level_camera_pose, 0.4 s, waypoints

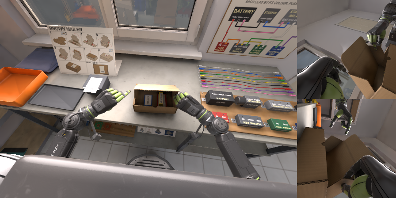R 146 472 342, -25 28 93, -84 -54 -7, 0, tips 14 40 123, 18 53 124, 6 45 63, -10 43 56, -22 42 51. L -123 444 317, 49 43 76, -66 75 1, 53, tips 15 0 124, 15 -93 125, 6 -43 74, -10 -40 65, -22 -39 59. Base. Head 6 56. Camera 592, 0 83 56, 100 0 0
R536618335475528593416446493000t500500500i500500500m500500500r500500500l500500500 L469611329549543576434575501053t500500500i500500500m500500500r500500500l500500500 B500500500 E500500

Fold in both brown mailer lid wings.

Rt505512496i501489495l501499501 L470610331558549565449584482053r500500501l501500500 E501500
